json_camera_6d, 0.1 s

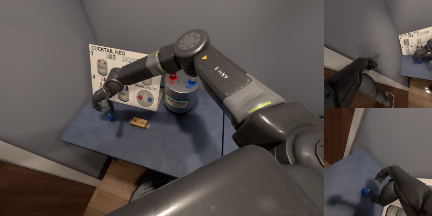R -281 5 679, -1 58 82, -99 -11 7, 44, tips 15 17 125, 23 76 126, 6 76 125, -10 40 66, -22 39 60. L -463 -62 103, 0 58 81, 40 75 -53, 96, tips 15 12 123, 21 -106 124, 4 -106 125, -13 -107 122, -28 -104 102. Base. Head -23 54. Camera 660, 0 -58 -81
{"right": {"position": [-0.281, 0.005, 0.679], "rotation": [-0.130, 0.808, -0.575, -0.991, -0.110, 0.070], "gripper": 0.044, "thumb": [0.015, 0.017, 0.125], "index": [0.023, 0.076, 0.126], "middle": [0.006, 0.076, 0.125], "ring": [-0.010, 0.040, 0.066], "little": [-0.022, 0.039, 0.060]}, "left": {"position": [-0.463, -0.062, 0.103], "rotation": [0.918, -0.321, 0.234, 0.397, 0.746, -0.534], "gripper": 0.096, "thumb": [0.015, 0.012, 0.123], "index": [0.021, -0.106, 0.124], "middle": [0.004, -0.106, 0.125], "ring": [-0.013, -0.107, 0.122], "little": [-0.028, -0.104, 0.102]}, "base": [0.000, 0.000, 0.000], "head": [-0.408, 0.950]}

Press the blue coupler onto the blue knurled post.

{"right": {"position": [-0.280, 0.014, 0.691], "rotation": [-0.130, 0.807, -0.575, -0.991, -0.110, 0.070], "gripper": 0.036, "thumb": [0.015, 0.020, 0.125], "index": [0.023, 0.073, 0.126], "middle": [0.006, 0.074, 0.125], "ring": [-0.009, 0.040, 0.066], "little": [-0.021, 0.039, 0.059]}, "left": {"position": [-0.464, -0.062, 0.103], "rotation": [0.918, -0.320, 0.235, 0.397, 0.746, -0.534], "gripper": 0.096, "thumb": [0.015, 0.012, 0.123], "index": [0.021, -0.106, 0.124], "middle": [0.004, -0.106, 0.125], "ring": [-0.013, -0.107, 0.122], "little": [-0.028, -0.104, 0.102]}, "base": [0.000, 0.000, 0.000], "head": [-0.408, 0.950]}
